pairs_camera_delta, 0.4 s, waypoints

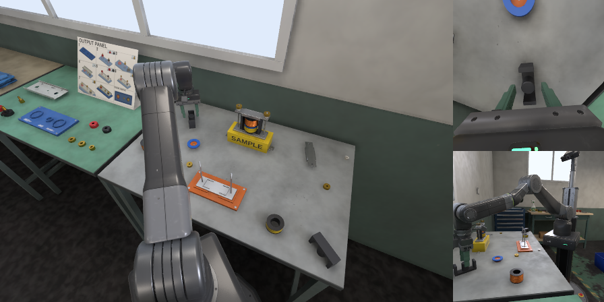R -175 -180 1066, 2 67 74, -99 12 -8, 53. Base. Head -27 47. Camera 1508, 0 -68 -73

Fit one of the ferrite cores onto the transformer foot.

position x=+1 y=+27 z=+28 rotation rx=-1.1 ry=-1.0 rz=+0.8 | base forward=+0 left=+0 turn_left=+0.0 | head pan=+0.2 tilt=-0.1
